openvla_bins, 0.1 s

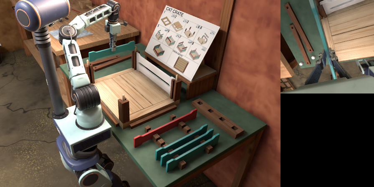R -184 -306 1690, -8 75 66, 54 58 -60, 10. Base. Camera 1001, 0 -81 -58

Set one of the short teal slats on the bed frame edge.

128 130 130 128 128 128 0 128 128 128
